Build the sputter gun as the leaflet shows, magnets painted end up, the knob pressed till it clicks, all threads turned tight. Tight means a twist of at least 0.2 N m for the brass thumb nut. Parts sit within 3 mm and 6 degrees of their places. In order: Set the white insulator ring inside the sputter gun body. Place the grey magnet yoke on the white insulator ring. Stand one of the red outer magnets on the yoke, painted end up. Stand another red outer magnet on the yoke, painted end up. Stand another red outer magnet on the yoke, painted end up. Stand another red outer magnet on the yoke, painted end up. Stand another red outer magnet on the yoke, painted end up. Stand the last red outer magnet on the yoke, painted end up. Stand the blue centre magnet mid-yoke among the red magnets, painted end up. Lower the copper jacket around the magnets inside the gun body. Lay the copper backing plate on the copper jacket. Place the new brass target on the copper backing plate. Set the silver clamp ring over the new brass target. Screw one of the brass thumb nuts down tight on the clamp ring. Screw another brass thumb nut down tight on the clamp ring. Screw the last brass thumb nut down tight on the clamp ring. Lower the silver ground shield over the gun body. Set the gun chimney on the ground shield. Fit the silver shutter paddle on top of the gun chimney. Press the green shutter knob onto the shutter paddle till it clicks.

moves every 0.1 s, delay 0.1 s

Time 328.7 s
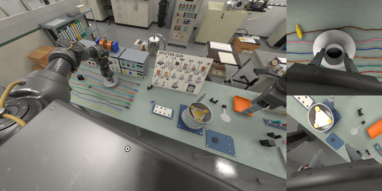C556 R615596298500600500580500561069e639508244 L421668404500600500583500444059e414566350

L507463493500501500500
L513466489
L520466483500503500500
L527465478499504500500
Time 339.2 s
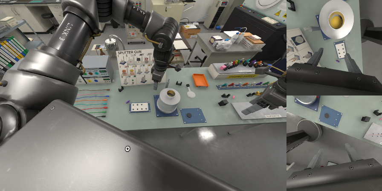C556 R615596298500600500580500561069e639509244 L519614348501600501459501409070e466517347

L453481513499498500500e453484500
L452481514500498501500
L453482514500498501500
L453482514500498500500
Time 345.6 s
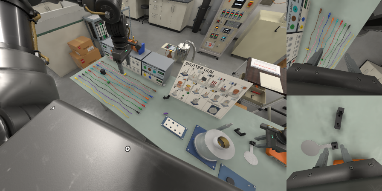C556 R677667274500600500552500585038e654561230 L473596361500600500464500407070e417506341

hold
hold
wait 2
R500506500500503500500
R501513501500505500500
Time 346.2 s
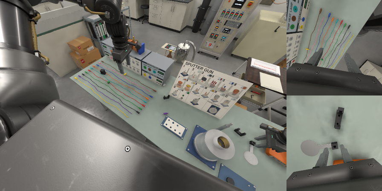C556 R677667275500600500553500585038e654561230 L473596361501600500464500407070e417506341

R502516501
R501515500
R500509500
hold
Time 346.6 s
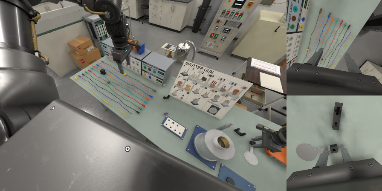C556 R678674275500600500556500583038e653565233 L473596361500600500464500407070e417506341

hold
R500499500500500500472
hold
hold
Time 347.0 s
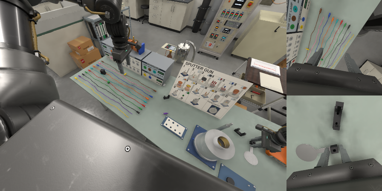C556 R678674275500600500556500583025e653566233 L473596361501600500464500407070e417506341

hold
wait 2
R500491500
R500480500
R497468500
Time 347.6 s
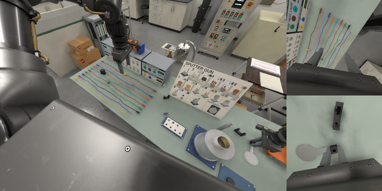C556 R678673275500600500556500583021e653565232 L473596361500600500464500407070e417506341

R493462501
R484462503
R473465506500501501500
R463467508e502480491
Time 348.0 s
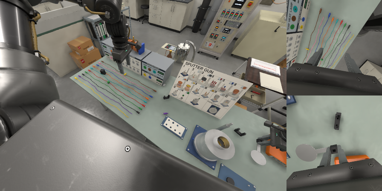C556 R676660275500600500556500583021e655556227 L473596361500600500464500407070e417506341

R457467509
R454467510
R454467510
R453466511
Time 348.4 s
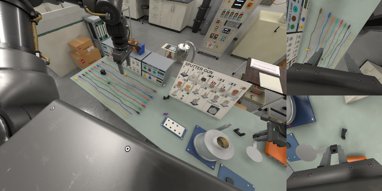C556 R658646279500600501557499582021e656550224 L473597361500600500464500407070e417507342

R453466511499501500500e496478515
R453467510e494473519
R453466510e492470521
R452467511e490468523
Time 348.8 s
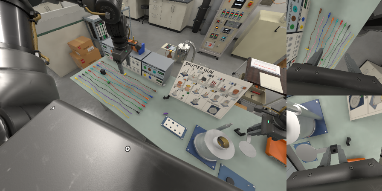C556 R641632282501600501558499582021e654541228 L473596361500600500464500407070e417507341

R453469510e488470525
R456472509500501501500e485468524
R462477508e485472522
R472489506e489484518
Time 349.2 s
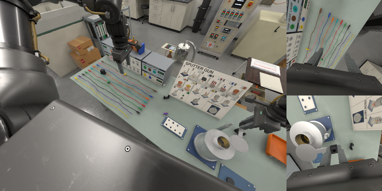C556 R620617287501600501558499581021e649528238 L473596361500600500464500407070e417506341

R482500504
hold
hold
R500500500
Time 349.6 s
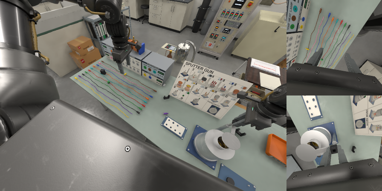C556 R611615288500600501558499581021e646524243 L473596361501600500464500407070e418506341

hold
hold
hold
hold
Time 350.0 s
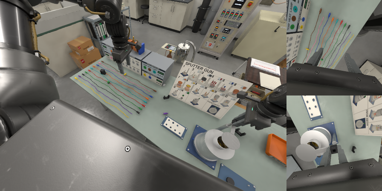C556 R611615288500600501558499581021e646524244 L473596361501600500464500407070e417506341

hold
hold
R500502500
R500504500
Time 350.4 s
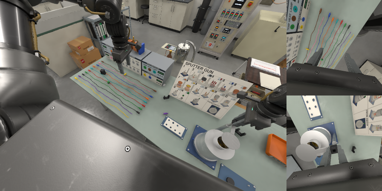C556 R611615288500600501558499581021e646524243 L473596361501600500464500407070e417506341

R500505500
R500505500
R500505500
R500505500
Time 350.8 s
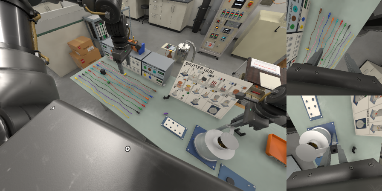C556 R611617288500600501558499581021e646525244 L473596361501600500464500407070e417506341

R499505500
R499505500
R500506500
R500506500
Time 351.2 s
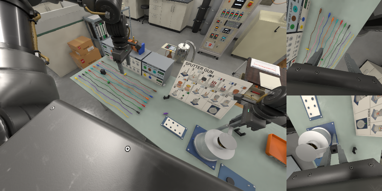C556 R611620289500600501558499581021e647527245 L473596361501600500464500407070e417506341

R500505500
R500505500
R500505500
R500505500
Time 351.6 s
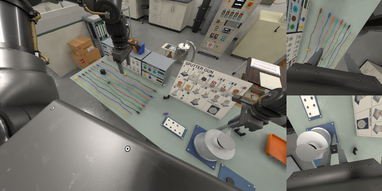C556 R611622289500600501558499581021e647528245 L473596361501600500464500407070e417506341

R500505500
R500505500
R500504500
R500503500
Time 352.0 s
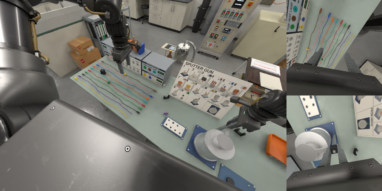C556 R611624288500600501558500581021e647530246 L473596361501600500464500407070e417506341

hold
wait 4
R500500500500500500513
hold
hold
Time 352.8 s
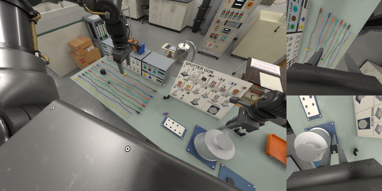C556 R611625289500600501558500581021e647530246 L473596361501600500464500407070e417506341

hold
hold
hold
R500492500 L494507504500496500468
R500483500 L488514509500492500500
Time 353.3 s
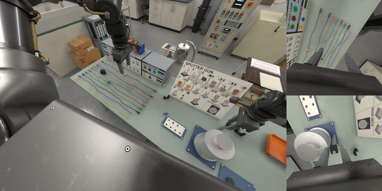C556 R611625288500600500558500581034e647530246 L473596361501600500464500407070e417506341

R500475502 L480524515500487500500
R501469505e496479494 L473532520500483500500
R503465510e494476496 L468537524500480500500e479534507
R506463514e492476499 L466539526500479500500e479536506
